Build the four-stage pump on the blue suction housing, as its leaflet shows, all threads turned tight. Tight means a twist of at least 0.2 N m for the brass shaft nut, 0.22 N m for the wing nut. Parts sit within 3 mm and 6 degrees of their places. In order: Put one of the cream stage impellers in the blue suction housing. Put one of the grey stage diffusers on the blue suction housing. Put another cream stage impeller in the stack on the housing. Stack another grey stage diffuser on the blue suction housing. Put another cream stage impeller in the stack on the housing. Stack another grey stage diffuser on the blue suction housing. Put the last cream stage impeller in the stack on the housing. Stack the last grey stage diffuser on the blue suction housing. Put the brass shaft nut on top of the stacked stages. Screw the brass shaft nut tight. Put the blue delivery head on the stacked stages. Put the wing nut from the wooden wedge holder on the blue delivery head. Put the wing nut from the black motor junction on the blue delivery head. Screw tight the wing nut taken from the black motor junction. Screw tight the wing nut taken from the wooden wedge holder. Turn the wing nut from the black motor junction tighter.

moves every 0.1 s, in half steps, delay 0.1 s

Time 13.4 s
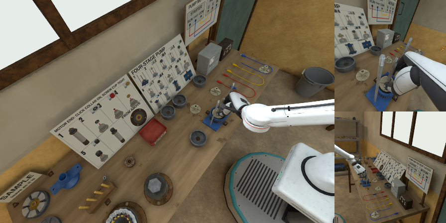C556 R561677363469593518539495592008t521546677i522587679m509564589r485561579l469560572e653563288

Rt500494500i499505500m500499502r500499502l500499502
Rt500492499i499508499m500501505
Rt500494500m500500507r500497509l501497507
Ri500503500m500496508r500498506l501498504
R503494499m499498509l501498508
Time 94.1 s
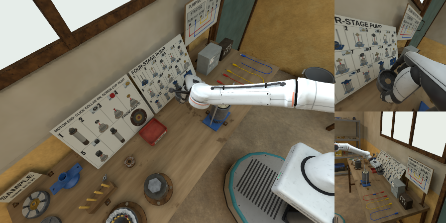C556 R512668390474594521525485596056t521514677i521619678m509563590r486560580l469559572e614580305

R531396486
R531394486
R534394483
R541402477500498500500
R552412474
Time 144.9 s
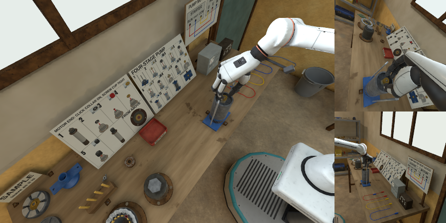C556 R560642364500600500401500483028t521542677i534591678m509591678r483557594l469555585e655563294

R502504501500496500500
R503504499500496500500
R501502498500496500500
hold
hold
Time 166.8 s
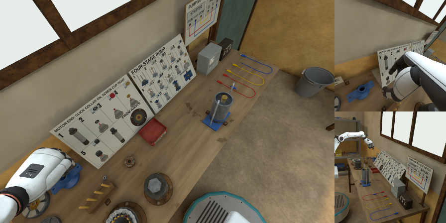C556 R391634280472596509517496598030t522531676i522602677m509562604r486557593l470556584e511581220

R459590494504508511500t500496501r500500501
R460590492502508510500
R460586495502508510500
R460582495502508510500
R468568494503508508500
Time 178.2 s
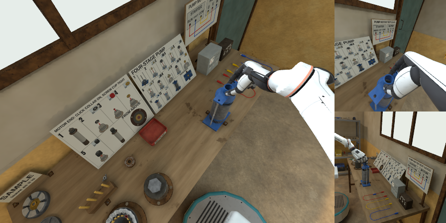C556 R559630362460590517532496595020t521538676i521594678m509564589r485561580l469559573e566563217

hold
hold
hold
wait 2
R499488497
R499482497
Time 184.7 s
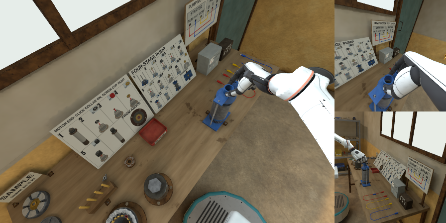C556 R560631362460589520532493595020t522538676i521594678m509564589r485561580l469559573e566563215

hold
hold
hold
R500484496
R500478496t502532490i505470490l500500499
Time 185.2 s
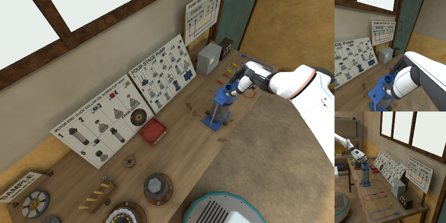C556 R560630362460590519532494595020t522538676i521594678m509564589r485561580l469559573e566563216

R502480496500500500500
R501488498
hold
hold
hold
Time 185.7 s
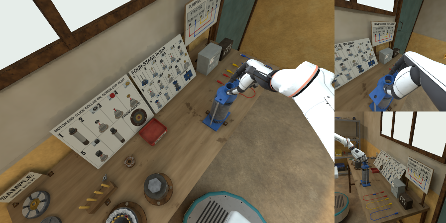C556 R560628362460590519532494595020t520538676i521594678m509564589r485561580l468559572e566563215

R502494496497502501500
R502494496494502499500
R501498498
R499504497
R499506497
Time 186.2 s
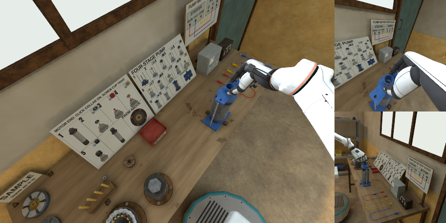C556 R560629362460590517533497594020t520538676i521594678m509564589r485561580l468559572e566563216

R501506498
R501506498
R501508498
R501494498t504531491
hold
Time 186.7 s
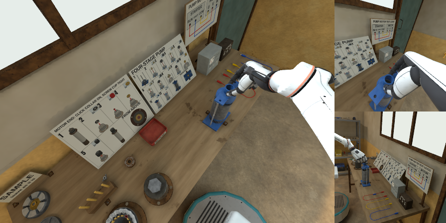C556 R560630362460590517533497594020t520538676i521594678m509564589r485561580l468559572e566563216

hold
hold
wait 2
R499488497
R499480497
hold
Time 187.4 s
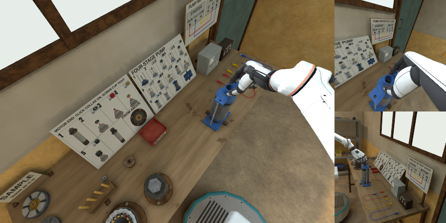C556 R560630362460590516533497594020t520538676i521594678m509564589r485561580l468559572e566563217

hold
hold
R499492502497500501500t505532490
R497492507496502500500
hold
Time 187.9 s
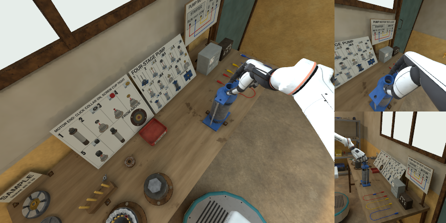C556 R560628362460590516533498594020t520538676i521594678m509564589r485561580l468559572e566563217

hold
hold
hold
hold
R499494497500498500500
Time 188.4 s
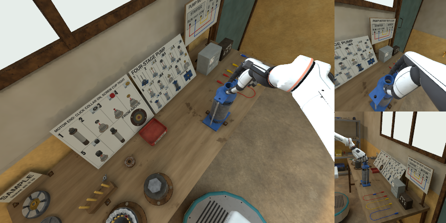C556 R560628363460591515534499594020t520538676i521594678m509564589r485561580l468559572e566563218

R499496497
R499500497498498499500
R499504497
R499506497
R501506498
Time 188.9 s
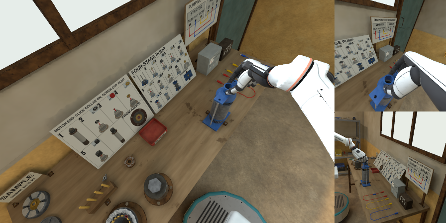C556 R559629363461591513532500595020t520538676i521594678m509564589r485561580l468559572e566563219

R502506496
R500508496
R499504497
R499506497
R500506496
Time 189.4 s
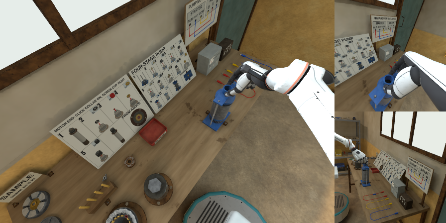C556 R559633363460591513532500595020t520538676i521594678m509564589r485561580l468559572e566563219

R500506496
R500504496t506531490i505470490
R499506497
R499504497
R502502496
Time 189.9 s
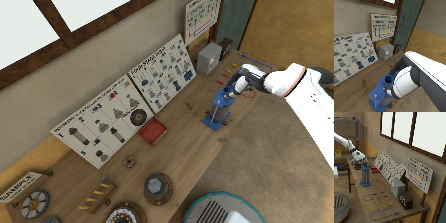C556 R559635363460591514532500595020t521538676i521594678m509564589r485561580l468559572e566563220

hold
hold
hold
R499496497
R500500496
R500502496
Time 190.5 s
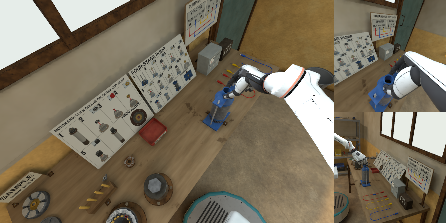C556 R560636363461591514532500595020t522538676i521594678m509564589r485561580l468559572e566563220

R500504496
R500506496
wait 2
R499508497t501516496i502484496
R499506497t499500500i500499500
Rt500499500i500501500
R499504497t500499500i500501500
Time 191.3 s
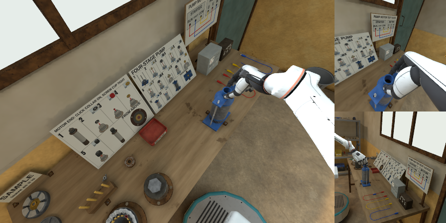C556 R560636363460591514532499595021t522537676i521595678m509564589r485561580l468559572e566563220

R499502497t500498500i500501500
R499496497t500497500i500502500
R499486497t500492500i500508500m500499506r500497504l501498505
R499476497i501508499m500499508r501496505
R501470498t500496500i501505500m500499508r500499507l501498508
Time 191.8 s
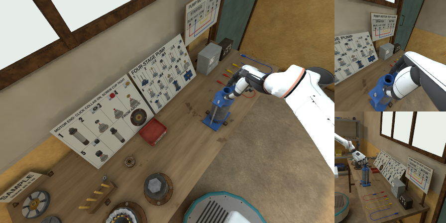C556 R559636363460591514532500595027t522533677i521600678m509563590r485560580l468558573e566563219

R501472498m499500509r500499505l501499506
R500476500i500499500m499500508l500500504
R498482499m500499507r500500503l501500502
Rm500500503r500500503l501500502
R501496498r500500503l501499503
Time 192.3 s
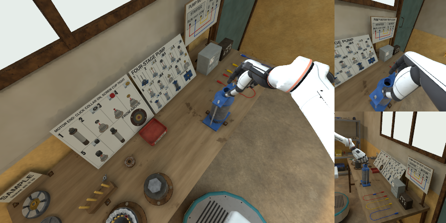C556 R559629363460591513532500595033t522529676i522605678m509562604r486557588l469556581e566563219

R501498498m500500501r500500503
Rr500500503
hold
Rt499495501i499506502
Rt499482503i499517503
Rt500469502i500532501
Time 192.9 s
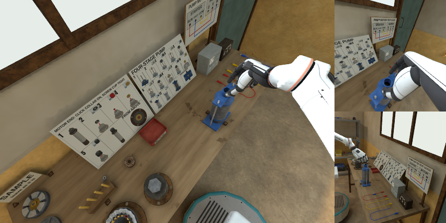C556 R560629363460591513532500595038t521526677i521609679m509562606r486557593l469555584e566563219

Rt501467499i501532498
Rt501474495i501525495
Rt500486496
hold
hold
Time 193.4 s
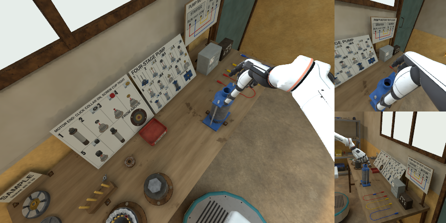C556 R560629363460591513532500595097t522486676i522647676m509562606r486557593l469555584e566563219

hold
Rt500499500
hold
hold
hold
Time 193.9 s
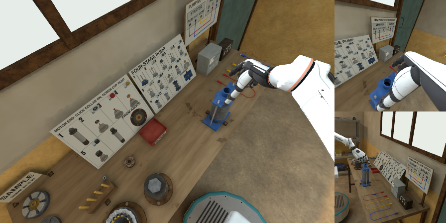C556 R560629363460591513532500595100t521484675i522648676m509562606r486557593l469555584e566563219

R476498489501492498500t500505501i500488502
R449498476502484496500t500510501i500482502
R425498463501476494500t500511501i500482501
R410500456500470491500t500513500i500487500
R403498453502466492500t500512500i500487500
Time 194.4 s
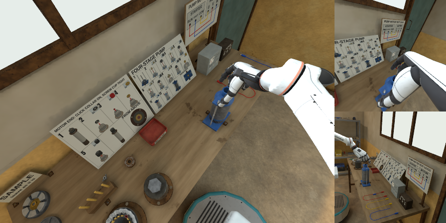C556 R548629357462592509519498598079t521495677i522629678m509562606r486557593l469555584e565563215

R403498453501466494500t500512500i500486500
R403498453501466494500t500513500i500487495
R402500454501466494500t500512500i500488487
R400500454500466496500t500511500i502488480
R401498452502466496500t500509496i502489485
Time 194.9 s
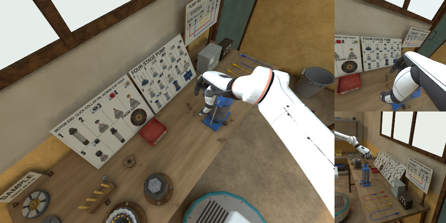C556 R522629344469595500488496599048t521515677i522607668m509562606r486557593l469555584e565562210

R401498452503466495500t500510489i502489492
R401498452503466495500t501510482i501491498
R401498452504466497500t501507485
R401498452504466497500t501508489i500497500
R401498452504466495500t502511495
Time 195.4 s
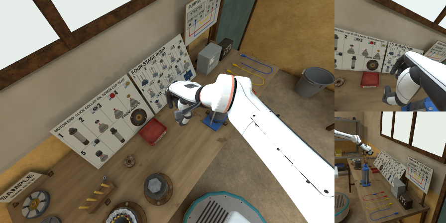C556 R495629331476597494457495590026t523530658i524593656m509562606r486557593l470555584e564562210

R401498452504466495500
R401500452505466498500t499496502
R403506453505466498500t500500498i501495498m500500498r500500499l501500499
R405510453505464498500t500500499i500499500m500501500r500500501l501500500
R404516451505464498500t501504498i500498499r500499500
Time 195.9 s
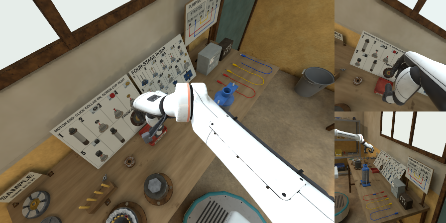C556 R469630318484598493430494572018t523536655i525590656m509562605r486557593l470555584e561563214

R407522453507464499500t501507498i501496498m500500498r500500498l500501498
R409530453507464499500t500502500i500501500m500500501r500500501l500500501
R416538459506464501500t500504499i500498499m500500499r500500499l500500499
R417544459506464501500t500500501i499503501m500500502r500500501l500500501
R421550461508464502500
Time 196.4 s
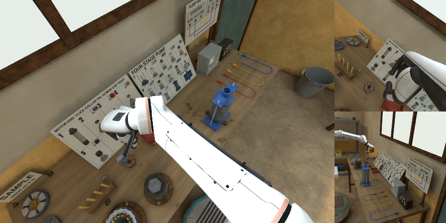C556 R445638306490599495410493543012t524542654i525589655m509562604r486557593l470556584e553564222

R426554461507464503500r500500501
R429558463507466503500i500501501
R428562464507466503500
R428564464507464503500
R431562463508464502500
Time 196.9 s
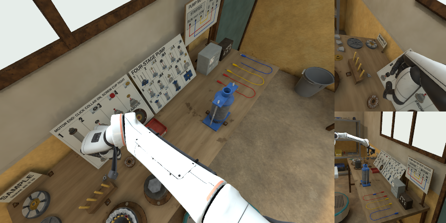C556 R425654296492600499401492511013t524542654i525591657m509562606r486557594l469556584e541568230

R431564463508466502500
R438564467507470503500
R454562476505476504500
R471556487503484504500
R485552493501492503500
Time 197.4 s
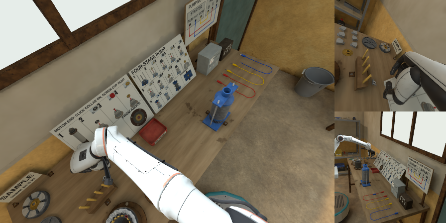C556 R409671288491600503402492482013t524542654i525591657m509562606r486557594l469556584e526577238

R493552497501496503500
R498550499
R502544501
R503526499
hold
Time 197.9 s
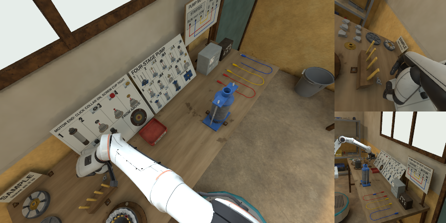C556 R407684287491599504403492479013t524542654i525591657m509562606r486557594l469556584e521581241

R502498501
hold
hold
hold
R504496500
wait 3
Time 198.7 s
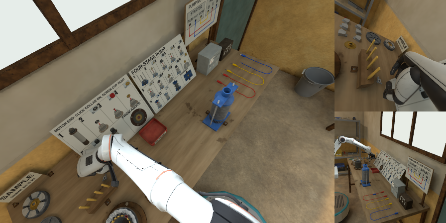C556 R407684288490599504403491480013t524542654i525591657m509562606r486557594l469556584e521581241

R504516491
R506534483500502500500
R505544480
R503542484500502500500
R504542491
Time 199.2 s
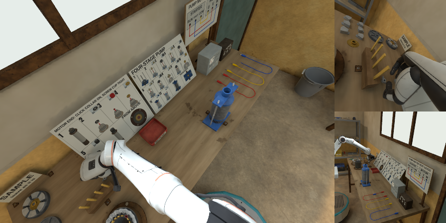C556 R408692284491599504402491481013t524542654i525591657m509562606r486557594l469556584e520581240

R504536497
R503520499
hold
hold
hold
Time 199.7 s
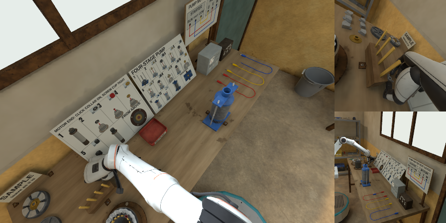C556 R408698284491599504402492481013t524542654i525591657m509562606r486557594l469556584e518583242

R503498499
R503502499
R503508499
R502510501
R502508501
R503498499
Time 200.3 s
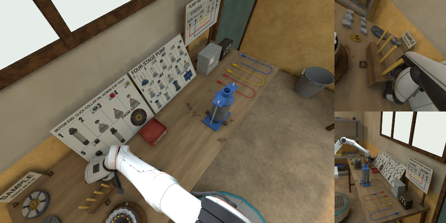C556 R408700284491599504402491481013t525542654i525591657m509562606r486557594l469556584e517584242

hold
Rt500499501
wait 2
Rt500499501
R502498501t500500501i500499500
Rt500505501i500495500
Rt500505500
Ri501495500
Rt500502500i501495500
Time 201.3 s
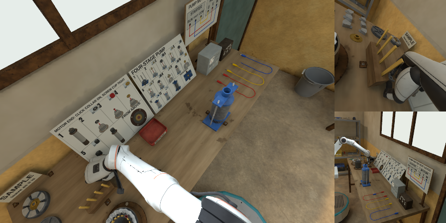C556 R408700283491599504402492481008t524546655i525588657m509562606r486557594l469556584e518583242

Rt500502500i501495500
Rt500502500i500495500
Rt500503500i500495500
Rt500499500i500499500
Rt500501499i500498498m500500499r500500499
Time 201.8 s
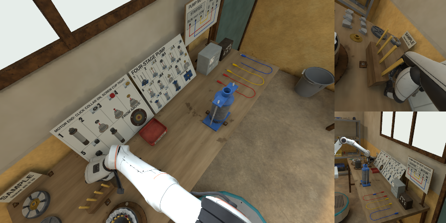C556 R408700283491599504402491481002t524548655i526582657m509562605r486557594l469556584e518584242

Rt501504498i501496497m500500496r500500496l501500496
Rt501506498i501495497m500499495l501501496
Rt501505498m500500495r500500496
Rt501506498i501494498m500500495r500500496l501501497
Rm500500495r500500496l501501497
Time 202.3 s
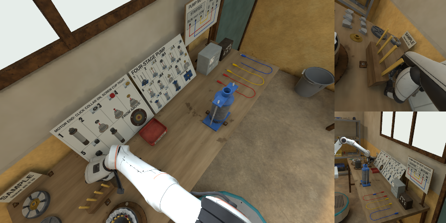C556 R408700283491599504402491481001t525549654i526581656m509561601r486557590l470557580e518584242

Rm500500496r500501496l501501497
Rm500500496r500501496l500501497
Rm500500496r500501496l500501497
Rm500500496r500501496l500501497
hold
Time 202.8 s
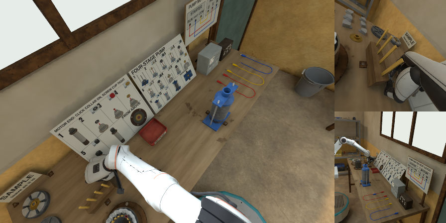C556 R408700283491599504402491481001t525549654i526580657m509562593r486558584l470558575e518584242

Rm500501497r499502498l500501498
hold
Rm500502498r499502498
hold
R502484501
R502466501
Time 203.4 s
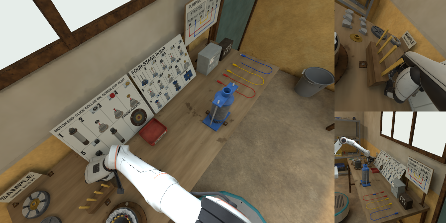C556 R408700283491599504402491481002t525549654i526580657m509564589r486560580l469560573e518584242

R506442507
R510424516
R516410523498502499500
R520404527
R537408530500504500500
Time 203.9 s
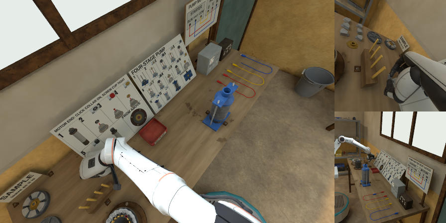C556 R410684287490599504402491482002t525549655i526580657m509564589r486560580l469560573e523579239

R555418534500508500500
R571430537498512499500
R579440539499516497500
R583444539499516497500
R585446535499516497500
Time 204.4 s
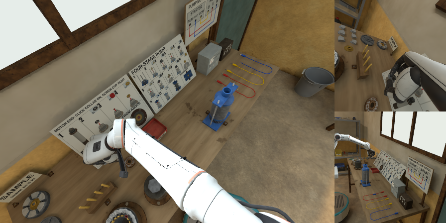C556 R424663296490599504401491491002t525549655i526580657m509564589r486560580l469560573e536571235

R588448539499516497500
R588452539501516498500
R592460540499518497500
R595464542499518497500
R594470544499518497500
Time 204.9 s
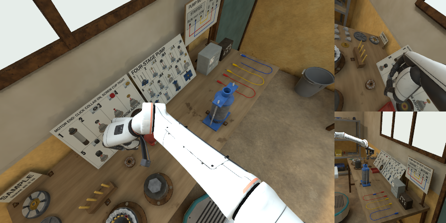C556 R447650306491599506401490506002t525549655i526580657m509564589r486560580l469560573e550566227

R595478542499518497500
R597484543500518496500
R597490543500518496500
R597496543501520498500
R599500544501520498500
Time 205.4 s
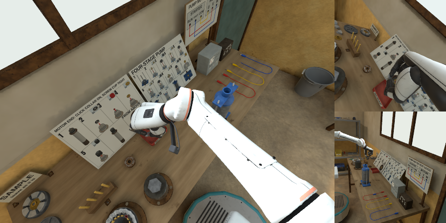C556 R473644318492599507403491523002t525549655i526580657m509564589r486560580l469560573e558563221

R598500546499520497500
R596498545499518497500
R597496543500520496500
R599494544502522496500
R599490544501522498500
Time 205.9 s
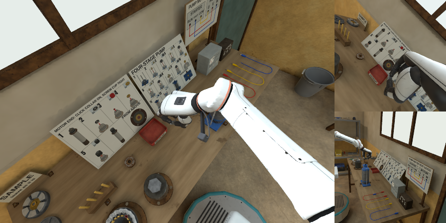C556 R499644330493599508409491541002t525549655i526580657m509564589r486560580l469560573e562563218

R596486545499524497500
R594484544500524496500
R595482542502524496500
R595478542501526498500
R594474544501528498500
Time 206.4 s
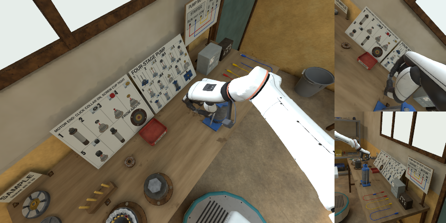C556 R525640342495600509420491559002t525549655i526580657m509564589r486560580l469560573e564563219

R591476542501526498500
R587478541501526498500
R572492531502522496500
R544512518502514496500
R522516510
